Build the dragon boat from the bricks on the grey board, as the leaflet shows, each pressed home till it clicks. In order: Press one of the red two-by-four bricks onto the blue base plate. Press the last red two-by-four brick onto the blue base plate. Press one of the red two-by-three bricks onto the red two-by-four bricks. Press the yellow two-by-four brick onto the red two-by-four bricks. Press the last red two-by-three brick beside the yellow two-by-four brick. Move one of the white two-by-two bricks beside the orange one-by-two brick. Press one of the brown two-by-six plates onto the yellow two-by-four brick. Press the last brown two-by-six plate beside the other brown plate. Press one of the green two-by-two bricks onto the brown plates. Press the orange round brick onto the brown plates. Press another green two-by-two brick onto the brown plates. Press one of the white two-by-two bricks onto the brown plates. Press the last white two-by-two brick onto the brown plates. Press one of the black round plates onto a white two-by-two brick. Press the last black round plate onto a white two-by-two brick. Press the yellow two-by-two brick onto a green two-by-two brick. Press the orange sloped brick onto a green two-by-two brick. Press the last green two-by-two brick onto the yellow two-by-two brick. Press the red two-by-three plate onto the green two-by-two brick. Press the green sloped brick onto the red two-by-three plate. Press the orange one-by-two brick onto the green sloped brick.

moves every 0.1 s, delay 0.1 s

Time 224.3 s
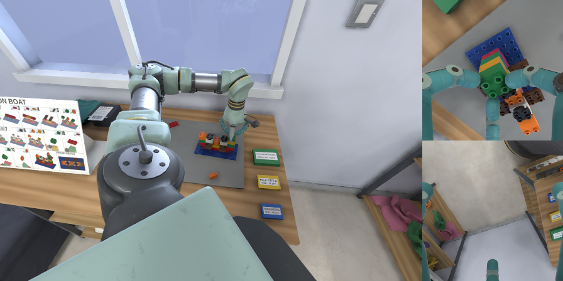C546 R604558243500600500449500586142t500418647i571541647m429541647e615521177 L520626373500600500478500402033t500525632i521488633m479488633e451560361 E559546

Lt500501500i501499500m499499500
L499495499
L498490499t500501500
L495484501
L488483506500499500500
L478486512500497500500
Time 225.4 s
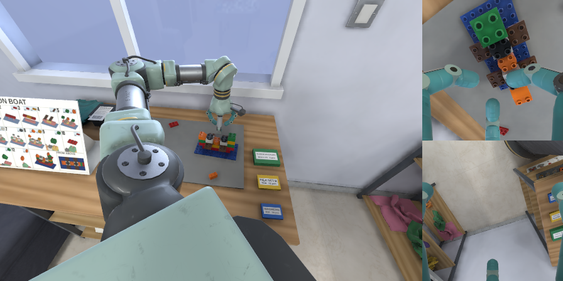C546 R604558243500600500449500586142t500418647i571541647m429541647e615521177 L503621383500600499490499401035t500526633i522487633m478487633e436555356 E559546

L444507533501485500500
L443509533501485500500
L444510534500485500500
L444513533500485500500
L445516532500485500500
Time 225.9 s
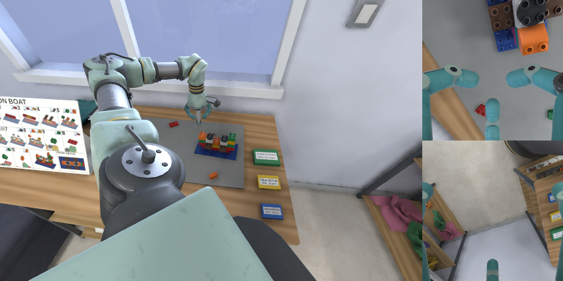C546 R604558243500600500449500586142t500418647i571541647m429541647e615521177 L481624397500600500510500400035t500526633i522487633m478487633e428552352 E559546

L445518532501485501500
L446519532501486501500
L448519531501486500500
L451519529501487500500
L459519524501488500500
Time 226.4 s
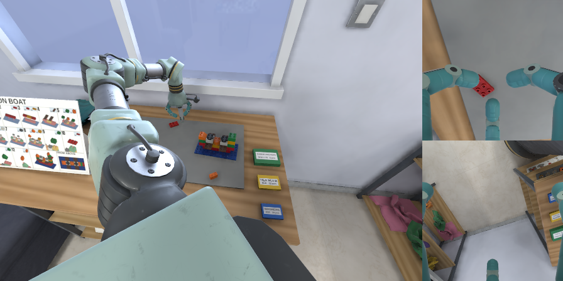C546 R604558243500600500449500586142t500418647i571541647m429541647e615521177 L458632411500600499531499405035t500526633i522487633m478487633e427552351 E559546

L468520518501490501500
L480525511501492501500
L489530506501495500500
L495528501501497500500
L498523499
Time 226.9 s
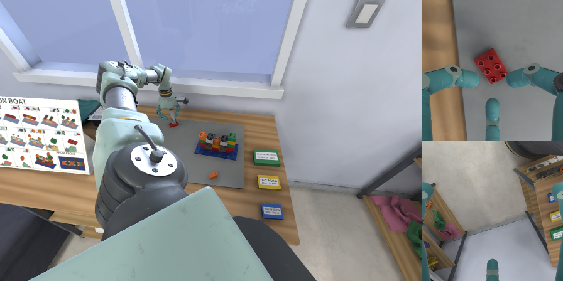C546 R604558243500600500449500586142t500418647i571541647m429541647e615522177 L446643419500600500544500410035t500526633i522487633m478487633e433557354 E559546

L499512499
L500505499
hold
hold
hold
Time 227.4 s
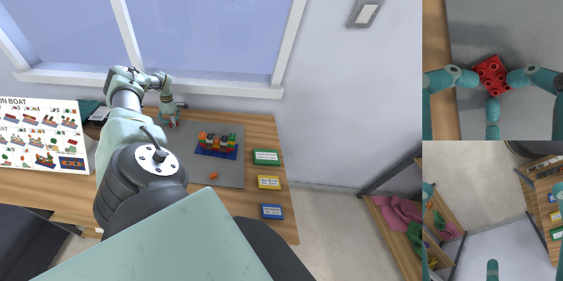C546 R604558243500600500449500586142t500418647i571541647m429541647e615521177 L445649419500600500545500411035t500526633i522487633m478487633e436560356 E559546

Lt500496500i496502500m504502500
Lt500495500i496503500m505503500
Li496503500
Lt500501500i496503500m500500499
Li496503500m499499500
Li496502500
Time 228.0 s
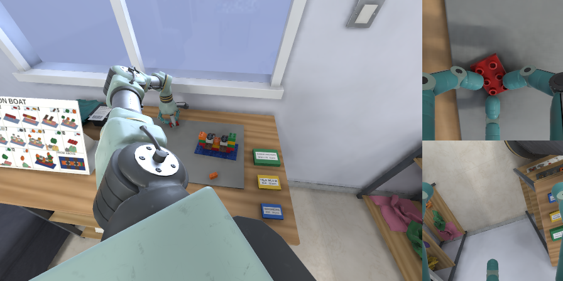C546 R604558243500600500449500586142t500418647i571541647m429541647e615521177 L445649419500600500545500411027t500523633i517491633m481489632e436560355 E559546

Lt500500499i499500500
Lt500497499i498501498m503502498
L500497498t500496498i497502497m505503497
L500489498t500496498i496503497m505503497
L501479498t500497499i497503499m503502499
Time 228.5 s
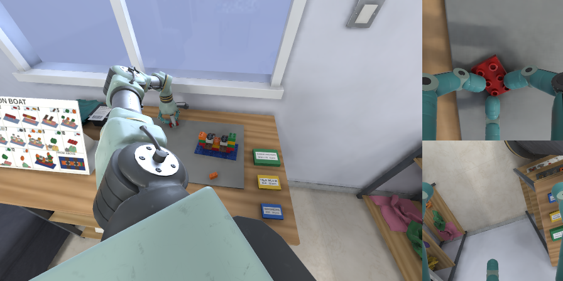C546 R604558243500600500449500586142t500418647i571541647m429541647e615521177 L445649419500600500545500411023t500523632i514491631m483490631e436560355 E559546

L505471495t500496498m503502499
L512468490500502500500i497503498
L525469483500505500500t500496498
L536470476500509500500
L546472470500512500500
